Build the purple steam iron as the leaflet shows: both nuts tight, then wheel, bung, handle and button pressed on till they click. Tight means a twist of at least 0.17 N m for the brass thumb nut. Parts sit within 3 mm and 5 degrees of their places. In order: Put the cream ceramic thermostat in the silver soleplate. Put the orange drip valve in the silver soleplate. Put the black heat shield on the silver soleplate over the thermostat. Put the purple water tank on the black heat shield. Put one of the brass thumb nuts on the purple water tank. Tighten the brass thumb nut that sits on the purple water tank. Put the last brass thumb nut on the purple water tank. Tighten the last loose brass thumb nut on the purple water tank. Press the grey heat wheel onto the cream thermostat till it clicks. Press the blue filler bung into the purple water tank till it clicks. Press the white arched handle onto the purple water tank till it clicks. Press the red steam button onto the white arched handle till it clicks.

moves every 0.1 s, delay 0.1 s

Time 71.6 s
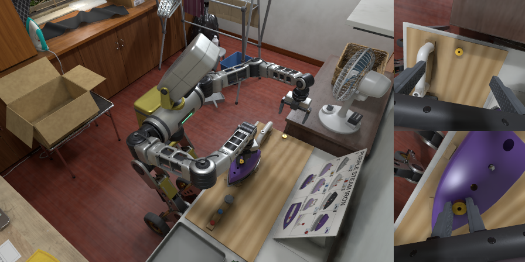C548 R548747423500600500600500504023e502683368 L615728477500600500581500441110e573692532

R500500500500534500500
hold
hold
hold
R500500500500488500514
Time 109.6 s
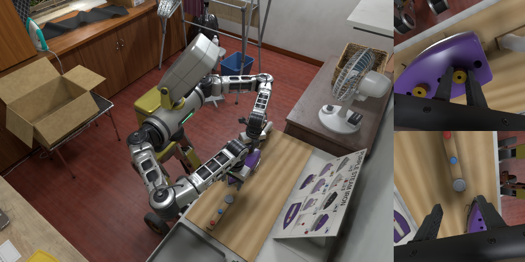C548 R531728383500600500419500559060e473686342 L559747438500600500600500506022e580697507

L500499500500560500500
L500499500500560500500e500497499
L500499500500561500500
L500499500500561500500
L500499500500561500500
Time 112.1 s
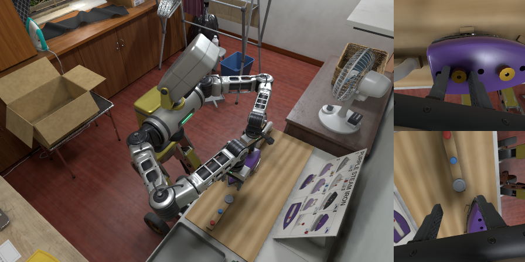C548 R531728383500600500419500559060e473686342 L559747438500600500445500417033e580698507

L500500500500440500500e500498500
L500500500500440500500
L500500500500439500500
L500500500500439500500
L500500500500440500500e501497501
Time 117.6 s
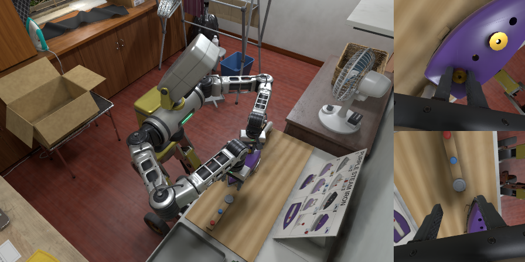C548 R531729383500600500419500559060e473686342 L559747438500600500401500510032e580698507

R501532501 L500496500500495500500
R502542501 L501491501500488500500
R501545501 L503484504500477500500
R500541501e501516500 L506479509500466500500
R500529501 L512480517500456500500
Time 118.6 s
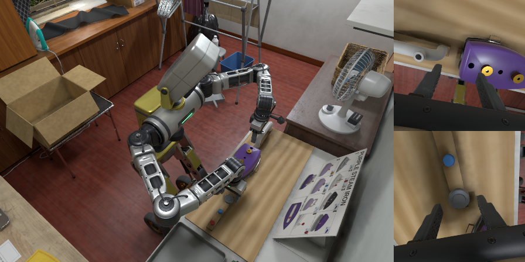C548 R531754384500600500419500559060e473698341 L570733454500600499461500408060e576692525

L521492529501447500500
L521492528501447500500
L520493527500449500500
L519493526500452500500
L517494523500458500500
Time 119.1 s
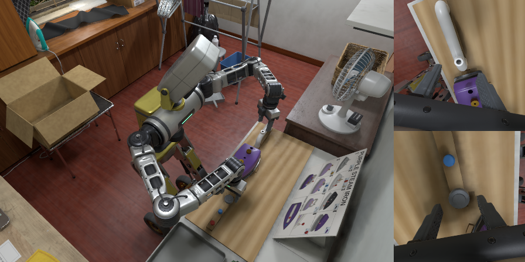C548 R532754384500600500419500559060e473698341 L581729468500600500553500415060e570692538

L513495518500467500500e492497513
L509497512500478500500
L505498507500486500500
L503500503
L501500501
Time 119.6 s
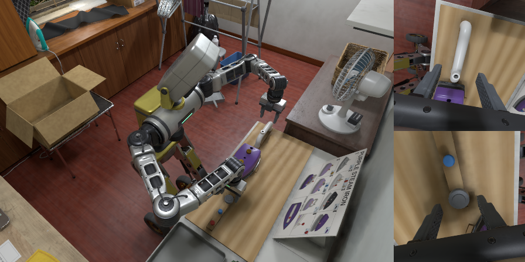C548 R531754384500600500419500559060e473698341 L585728474500600499581500441060e567692542

L500500500501500500500
hold
L500500499500500500500
R500501500 L500500500
R500505500
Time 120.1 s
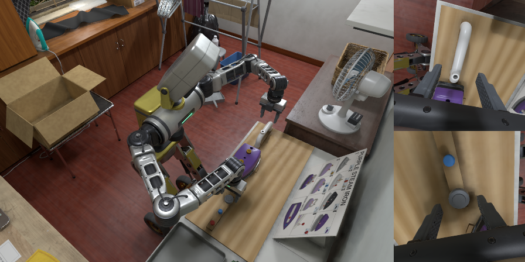C548 R532754384500600500419500559060e473698341 L585728474500600500581500441060e567692542

R501510500
R501513500
R500513500
R500511499
R500507500
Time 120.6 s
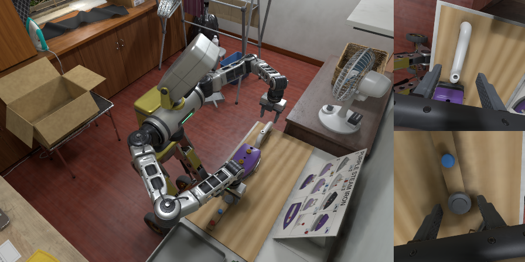C548 R532760383500600500419500559060e473700341 L585728474500600500581500441060e567692542

R500503500
hold
R500500500
hold
R500500500500500500468
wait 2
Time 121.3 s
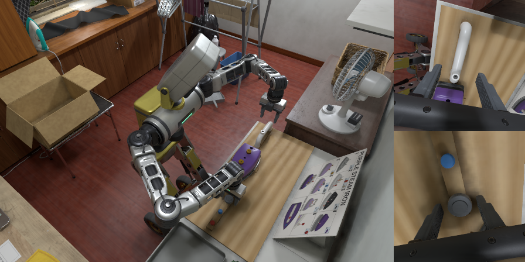C548 R532760383500600500419500559038e473701342 L585728474500600500581500441060e567692542

hold
R500499500
R500493500
R500485500
R501472502
R502461505
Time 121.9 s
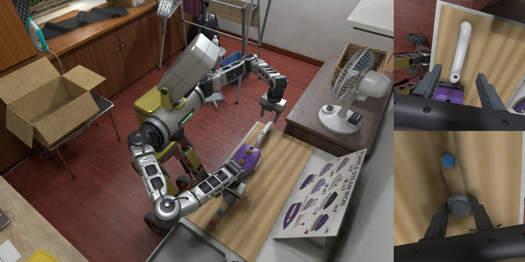C548 R532754384500600500419500559038e473698341 L585728474500600500581500441060e567692542

R507458515
R512463527
R519472541
R524480551500499500500
R526486556e544485538
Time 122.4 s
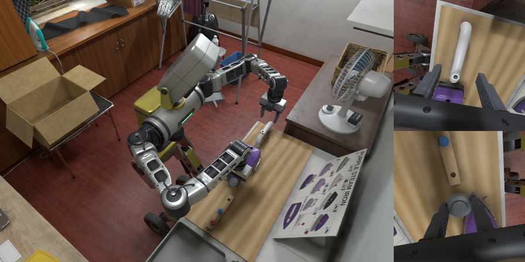C548 R538737397500600500419500559038e488689351 L585728474500600500581500441060e567692542

R527491557500499500500e541490541
R525497555e537495543
R523502550
R517510537500499499500
R512516524
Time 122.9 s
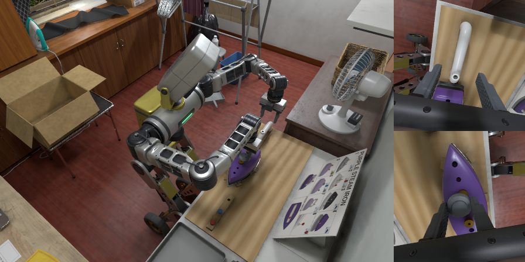C548 R551735426499600499418500558038e506686372 L585728474500600500581500441060e567692542

R506517512
R502514504
hold
R500502500
hold
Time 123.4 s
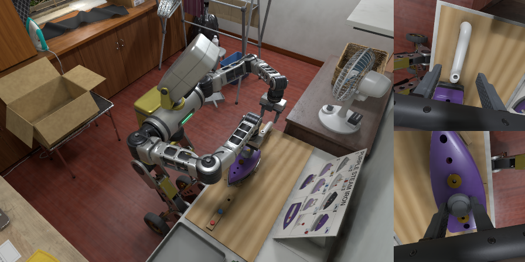C548 R553741430500600500418500557038e508689375 L585728474500600500581500441060e567692542

hold
R500502500
R500504500
R500506500
R500506499
R500506499
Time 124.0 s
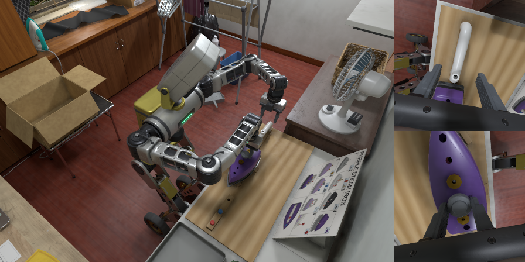C548 R553743431500600500418500557038e508690375 L585728474500600500581500441060e567692542

R501505500
R501505500
R500506500
R500506500
R500506500
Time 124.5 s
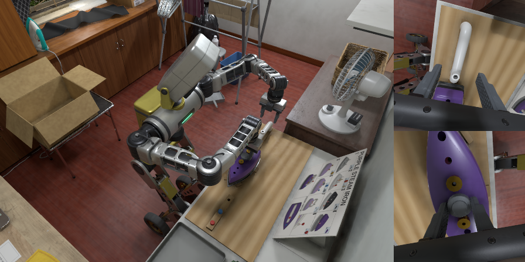C548 R553746430500600500418500557038e508692375 L585728474500600500581500441060e567692542

R500506500
R500507500
R500509500500501500500
R500500500500500500500
hold
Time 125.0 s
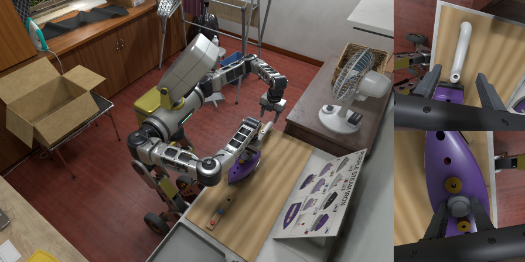C548 R553747430500600500418500557038e508692375 L585728474500600500581500441060e567692542

hold
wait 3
R500499500
hold
hold
R500499500499500499515
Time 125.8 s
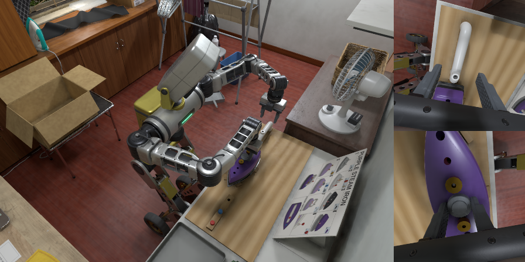C548 R553747430499600501418499557038e508692375 L585728474500600500581500441060e567692542

R500499500499500499514
hold
R500500500
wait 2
R500497500
R500491500
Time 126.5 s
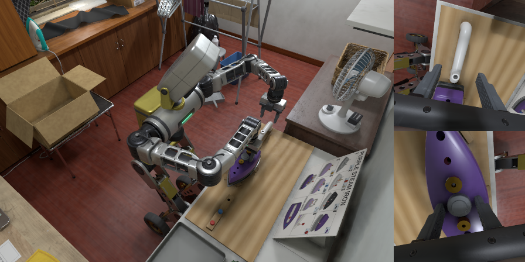C548 R553746430500600500418500557052e508692375 L585728474500600500581500441060e567692542

R498484497
R496477492
R490479481
R483487467500501500500
R477496456
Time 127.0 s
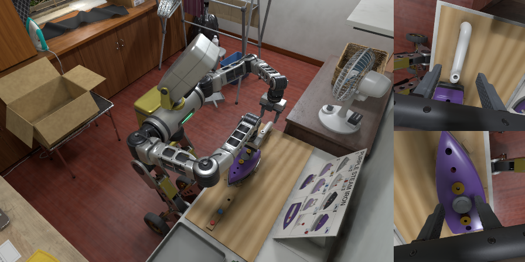C548 R549737422501600500418501558052e503687367 L585728475500600500581500441060e567692542

R473503449
R472509447
R472511446500501501500
R472513446
R471514447
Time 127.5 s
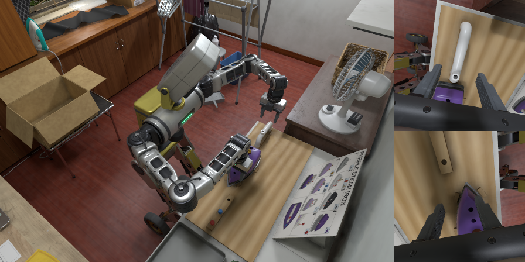C548 R535741394500600500419500559052e481691346 L585728474500600500581500441060e567692542

R473516450
R476517454
R480519461
R484521470
R489523480
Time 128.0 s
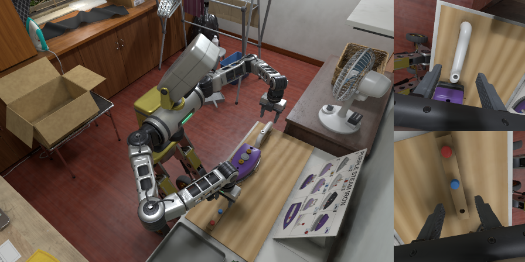C548 R523751372500600500419500559052e460697337 L585728474500600500581500441060e567692542

R495523491
R499519497
R500513500
R500506500
hold
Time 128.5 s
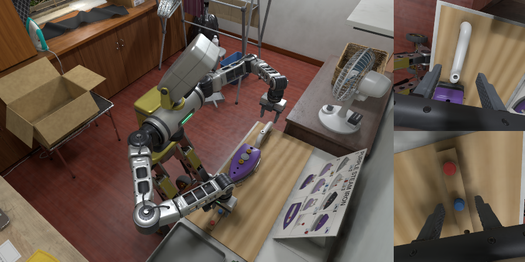C548 R521760369500600500419500559052e457701336 L585728474500600500581500441060e567692542

hold
hold
hold
R501500500
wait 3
R500500500500501500460
R500500500500501500460
R500500500500500500464
hold
